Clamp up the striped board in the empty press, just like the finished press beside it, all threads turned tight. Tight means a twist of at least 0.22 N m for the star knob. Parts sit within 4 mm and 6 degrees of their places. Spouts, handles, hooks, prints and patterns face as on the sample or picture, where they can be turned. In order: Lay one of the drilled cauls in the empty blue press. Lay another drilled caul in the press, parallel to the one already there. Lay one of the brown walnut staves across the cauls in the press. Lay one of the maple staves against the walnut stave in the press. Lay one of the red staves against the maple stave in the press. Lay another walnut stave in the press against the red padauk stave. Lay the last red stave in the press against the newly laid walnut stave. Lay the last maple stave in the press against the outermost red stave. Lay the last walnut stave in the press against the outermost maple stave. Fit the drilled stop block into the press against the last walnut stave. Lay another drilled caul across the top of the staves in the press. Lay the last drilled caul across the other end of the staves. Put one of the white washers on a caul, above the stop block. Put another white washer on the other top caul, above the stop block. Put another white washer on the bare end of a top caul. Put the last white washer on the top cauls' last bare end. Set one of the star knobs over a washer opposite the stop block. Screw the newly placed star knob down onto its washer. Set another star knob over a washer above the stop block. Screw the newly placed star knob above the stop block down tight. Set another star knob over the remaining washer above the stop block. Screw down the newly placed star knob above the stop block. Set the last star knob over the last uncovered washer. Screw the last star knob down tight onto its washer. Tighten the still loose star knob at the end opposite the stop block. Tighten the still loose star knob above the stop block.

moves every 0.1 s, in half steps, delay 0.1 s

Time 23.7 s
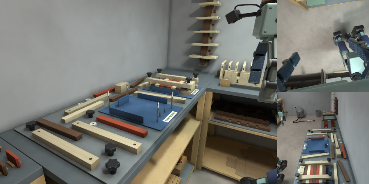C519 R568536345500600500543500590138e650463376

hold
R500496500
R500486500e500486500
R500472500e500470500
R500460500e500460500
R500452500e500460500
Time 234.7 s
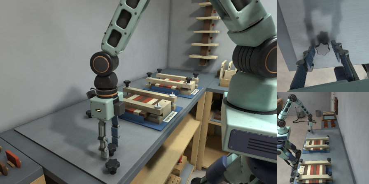C519 R474593371500600501541499591053e524451363

R500498500498498501460
R500500500498498501460
R501500502500500500460
R500500500500502500460
hold
R500500500500500500500
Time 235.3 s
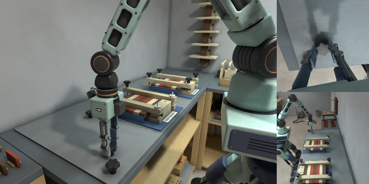C519 R474593371500600500541500591035e525451364

R503490503
R506474508500496500500
R520462526500490500500
R541454550500484500500
R555452568500480500500
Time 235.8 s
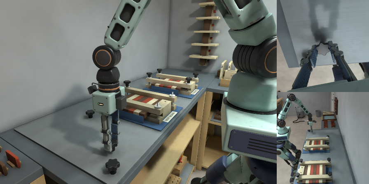C519 R478587375500600500536500593035e532445368

R559452577502476499500
R560454581501474497500
R562456580501474497500
R565456581501476497500
R562458580502476499500
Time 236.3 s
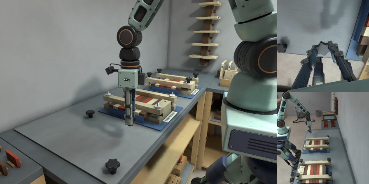C519 R494574397499600500514500599035e549435378

R562458580500476500500
R563458582499474498500
R563460582501474497500
R563466582502474499500
R564474584502474499500
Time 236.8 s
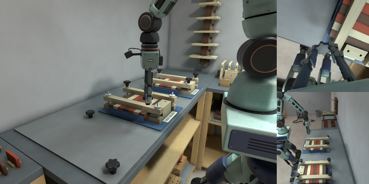C519 R511562419499600499490500600035e564431382

R565484587501472497500
R567492587501472497500
R566498585502472499500
R567498587502472499500
R566498589502472499500
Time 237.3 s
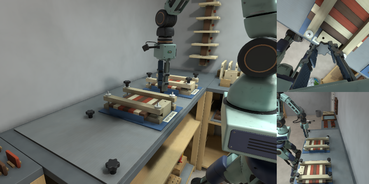C519 R528559440499600499467501595035e567431386

R561502583502474499500
R550510568502480499500
R534518544502486499500
R515528520
R502524506502498499500e483508511
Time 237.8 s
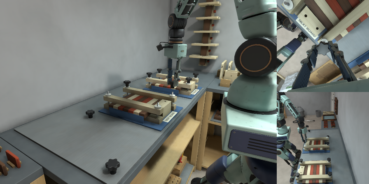C519 R543562460499600499448500586035e564434398

R500512500
R499502498
hold
hold
R500506500498500501500
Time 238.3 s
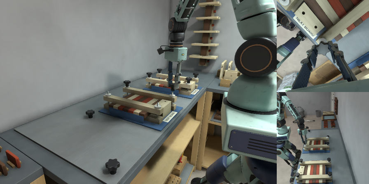C519 R543564460500600500448500585035e563435398

R500514500497500503500
R500516500
R500512500
hold
hold
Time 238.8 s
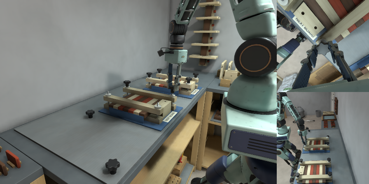C519 R543567460498600498448500585035e562436400

hold
R500510500
R500516500499506503500
R500514500499544503500
R500504500498586501500
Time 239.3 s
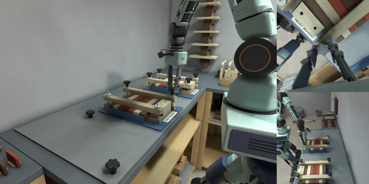C519 R543570460497600499460500592035e561437401

R500502500496604500500
R500502500496608500500
R500502500493608499500
R500502500491608499500e469510498
R500502500492608501500
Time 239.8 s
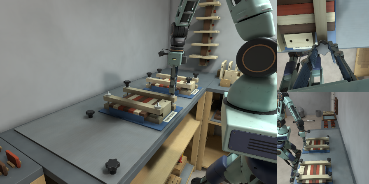C519 R543570460497600500556501583035e556437399

R500502500492606501500
R500502500492608501500
R500502500492608501500
R500502500492608501500e464514496
R500502500494608500500
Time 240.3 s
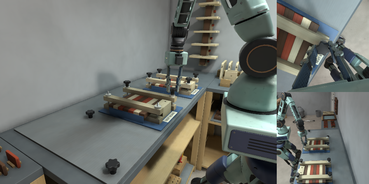C519 R543570460497600500600503496035e548440396

R500502500494608500500
R500502500494606500500
R500504500494606500500
R500504500493606499500e454526493
R500504500493608499500
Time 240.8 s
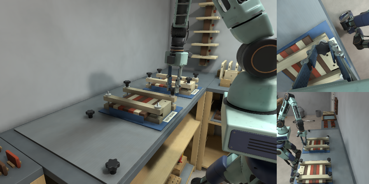C519 R543570460497600500558501419035e540443393

R500504500493608499500
R500504500493606499500e447536492
R500504500492606497500
R499504498492608497500
R500504500492608497500
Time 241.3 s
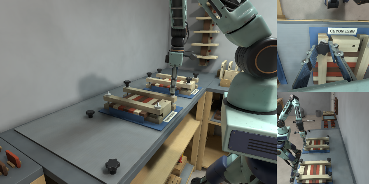C519 R543570460497600500462499407035e528450389

R500504500491608499500
R500504500491598499500
R500504500494562500500
hold
R500504500496504500500
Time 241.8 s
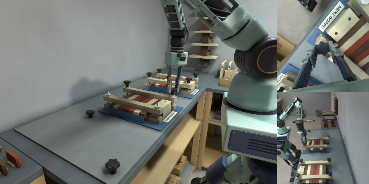C519 R543570460498600500408498462035e518459387

hold
hold
R500504500496496502515
R500504500496490502500
R500504500496474502500e503498512
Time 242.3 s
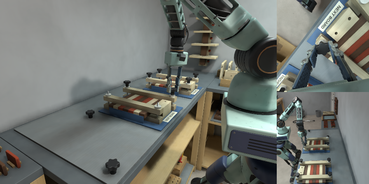C519 R543570460497600499408497460042e518459387

R500500500498454501500
R500498500501428502500
R500498500503406503500
R500500500503396503500
R500500500503394501500
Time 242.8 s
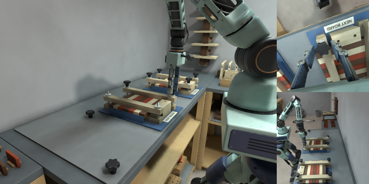C519 R543570460497600498458497409050e526452390

R500498500503394501500
R500498500503394503500e541472509
R500500500503392503500
R500500500505392502500
R500498500505394502500
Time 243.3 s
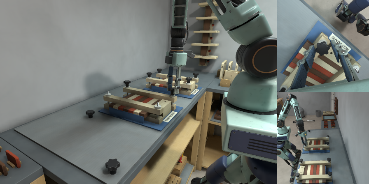C519 R543570460497600498546500411050e535446393

R500500500503396501500
R500500500503394501500
R498500501503394503500
R500498500503394503500
R500498500503396501500
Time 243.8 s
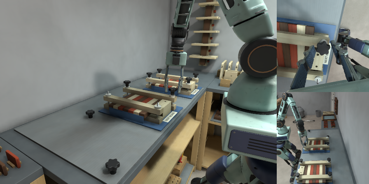C519 R543570460497600499600503492050e547440396

R500500500503394501500e524492510
R500500500503392503500
R500500500503392503500
R500500500503396503500
R500500500503394501500
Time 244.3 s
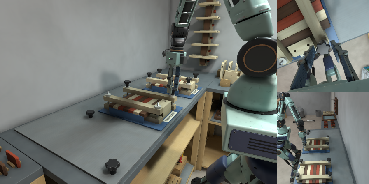C519 R543570460497600498552503586050e556438400

R500498500504394500500
R500500500505394502500
R500500500503392503500
R500500500503394501500
R500500500503396501500e511498506
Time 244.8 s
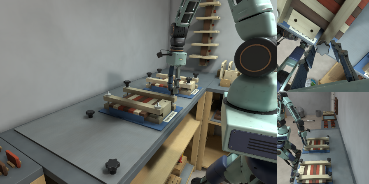C519 R543570460497600498464501593050e561437402

R500500500503394503500
R500500500503394503500
R500500500503394501500
R500500500503396501500
R500500500503420501500
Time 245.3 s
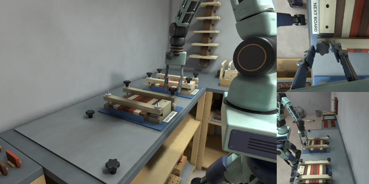C519 R543570460497600498400498509050e566436404

R500498500503448501500
R500500500503458501500e518500506
R502502499501460502500e537502517
R502500499501460502500e554504525
R501498502500474500500e543504519
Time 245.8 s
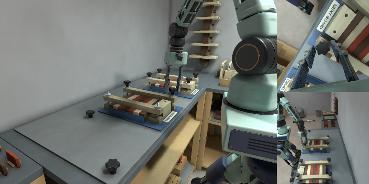C519 R543570460497600498405497469050e571436406

R498500501500490500500
hold
hold
R500500500500504500460
R500500500500510500460e507500501
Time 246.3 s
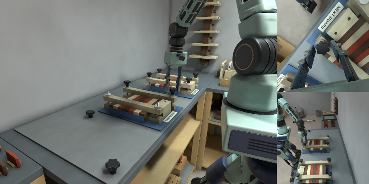C519 R543570460497600498407497462050e576437409

R500498500500526500460e510500502
R502500499498544501460
R500500500497572499490
R500500500497596499490
R500500500497604499490
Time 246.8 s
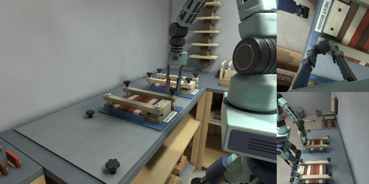C519 R543570460497600498401497515035e576436408

R498500501495606498500
R498500501495606498500
R498500501495606498500
R498500501493606499500
R498500501493606499500
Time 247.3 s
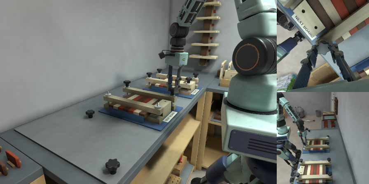C519 R543570460496600500460499592035e571436405

R498500501493606499500
R498500501493608499500
R498500501491608499500
R498500501491606499500
R498500501492606501500
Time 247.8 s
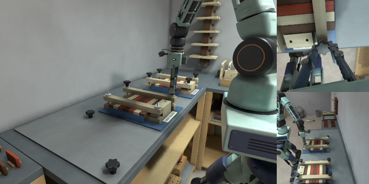C519 R543570460497600500548501588035e567436403

R498500501494608500500
R498500501494606500500
R498500501492608501500
R498500501494608500500
R498500501494606500500
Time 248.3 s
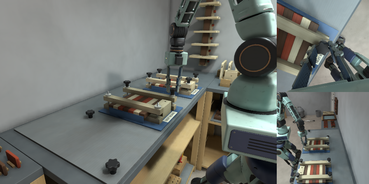C519 R543570460498600499600502495035e561437401

R498500501494606500500
R498500501494606500500
R498500501496608500500
R498500501496606500500
R498500501494606500500
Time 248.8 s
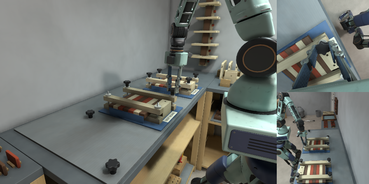C519 R543570460497600500550501413035e555438399

R498500501493608499500
R498500501493606499500
R498500501493608499500
R498500501493606499500
R498500501491606499500
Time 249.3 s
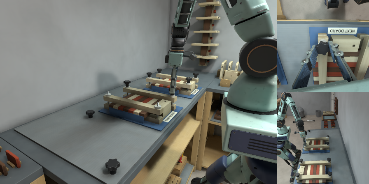C519 R543570460497600500461499408035e550439396

R500502500491606499500e449522493
R498502501491600499500
R497502499494560500500
R497502499496520502500
hold
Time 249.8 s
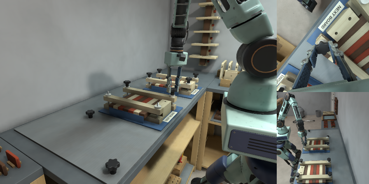C519 R543570460498600500407498462035e539443393

hold
R497502499496496502515
R497502499496490502500
R497502499498474501500
R502500499500454500500
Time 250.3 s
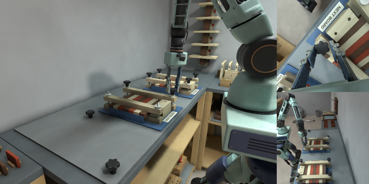C519 R543570460498600499411497454050e540443394

R502498499501428502500
R503500501502406504500
R500500500503396503500
R500500500503392501500
R500500500503392501500
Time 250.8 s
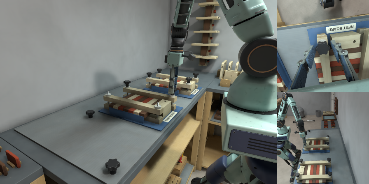C519 R543570460498600498477498403050e548440397

R500500500503394503500
R502500499503396503500
R500500500503394503500
R500500500503394503500
R500498500505394502500
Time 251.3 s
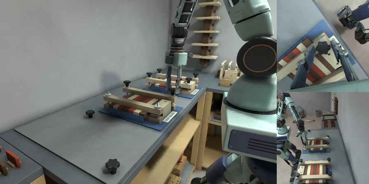C519 R543570460497600498570501429050e556438400

R500498500504394500500
R500500500503396501500
R500500500503392501500
R500500500503392503500
R500500500503394503500
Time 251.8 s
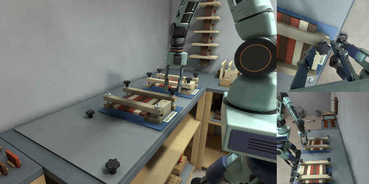C519 R543570460497600498598503522050e562437402

R500500500503394501500
R500500500503394501500
R500500500503392503500
R500500500503394503500
R500500500504394500500
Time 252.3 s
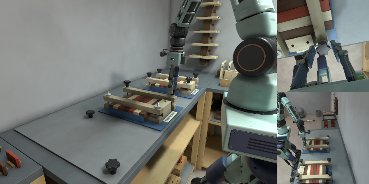C519 R543570460497600498543503590050e566436404

R500500500504392500500
R500500500503392501500
R500500500503394503500
R500500500503394503500
R502500499503394501500
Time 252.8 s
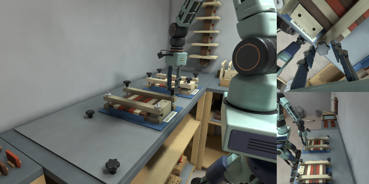C519 R543570460497600498438499579050e571436406

R500500500503392501500
R500500500503392503500
R500500500503396503500
R500500500503394501500
R501500502503402501500
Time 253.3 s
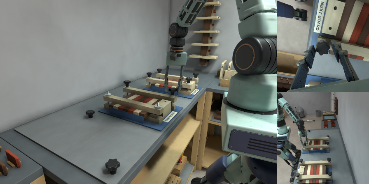C519 R543570460497600498401497489050e576437409

R500500500503438501500
hold
R500500500500498500500
R500500500500500500500
R500500500500500500460
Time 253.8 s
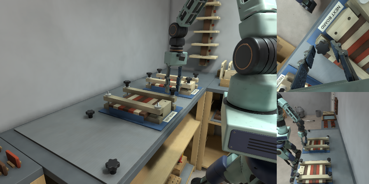C519 R543570460497600498408497462050e578437409

R500500500500502500460e508502503
R500500500500508500460e511502506
R502500499500526500461e508502503
R500500500498546501500
R500500500497572499500
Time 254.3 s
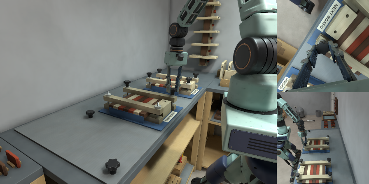C519 R543570460497600498402497480035e579437410

R500500500497594497500
R500500500496604500500
R499500498495606498500
R497500499493604499500
R497500499493606499500
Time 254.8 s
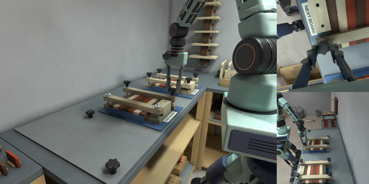C519 R543570460497600500420498560035e575436407

R498500501493608499500
R498500501493608499500
R498500501493608499500
R498500501493608499500
R496500502493606499500
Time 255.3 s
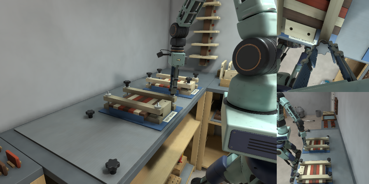C519 R543570460497600500520500598035e569436404

R496500502491606499500
R496500502492606501500
R496500502492606501500
R496500502492606501500
R499500503494606502500
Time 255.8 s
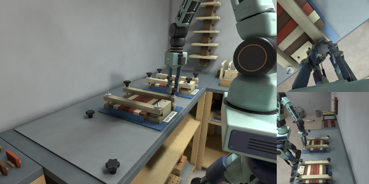C519 R543570460498600500590502544035e565436403

R499502503494606502500
R499502503494608500500
R499502503494606500500
R499502503494608500500
R499502503494608500500
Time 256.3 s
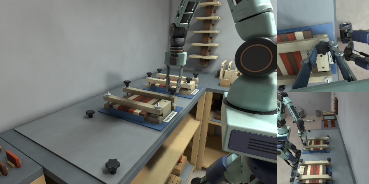C519 R543570460498600499579501439035e559437401

R498502501496606500500
R498502501496606500500
R500502500493606499500
R500502500493606499500
R500502500493608499500
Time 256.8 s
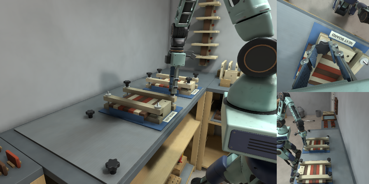C519 R543570460497600500501500400035e554438399

R500502500493606499500
R500502500491606499500
R500502500491606499500
R500502500491600499500e455520495
R499502498494560500500
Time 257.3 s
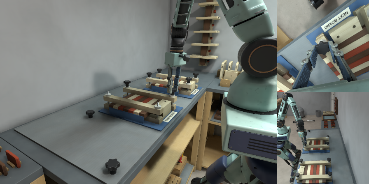C519 R543570460498600500416498446035e546440395

R499502498494522502500
hold
hold
R499502498496496502515
R499502498496490502500
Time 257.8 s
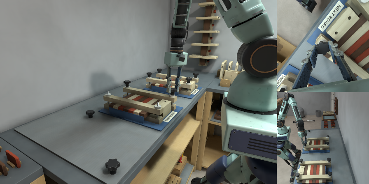C519 R543570460498600500407498462035e542442394

R499502498496474502500
R501500502499456503500
R501498502501428502500
R500500500503404503500
R500500500503394503500
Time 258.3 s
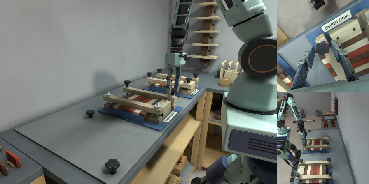C519 R543570460497600498433497426050e545441396

R502500499503394503500
R500498500503396503500
R500500500505392502500
R498500501505392502500
R500500500503394501500
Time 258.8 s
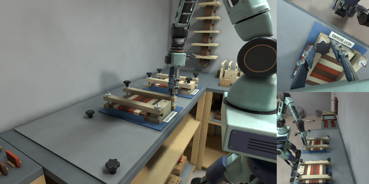C519 R543571460497600499527500404050e553438399

R500500500503394501500
R500500500503394503500
R500498500503394503500
R500500500503394501500
R500500500503394501500
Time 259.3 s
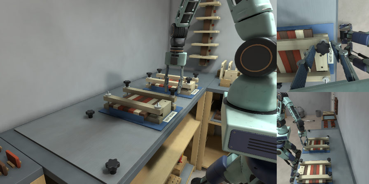C519 R543570460497600498598503482050e561437402

R500500500503394503500
R500500500503394503500
R500500500505392502500
R501500502505394502500
R500500500503394501500
